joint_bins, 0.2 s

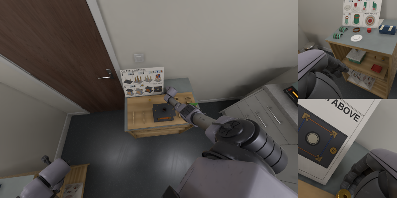R joints 18 23 31 -11 -24 57, 449 -590 888, 0 1 -100, 64 -77 0, 23, tips 15 25 125, 22 62 126, 5 62 125, -11 40 66, -27 37 60. L joints 11 19 113 161 112 -82, 479 360 1159, 34 0 -94, 19 -98 7, 96, tips 15 12 123, 26 -105 124, 5 -106 125, -16 -106 122, -40 -102 103. Torso joints 728. Base. Camera 204 -47 1822, 32 -34 -88, -73 -69 0

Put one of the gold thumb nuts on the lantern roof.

128 128 128 128 128 128 16 129 136 127 128 130 127 128 123 128 128 128 126 128 129 126 128 128 128 128 128 128 255 128 128 128 128 128 128 128 128 128 128 128 128 128 128 128 128 128 128 128
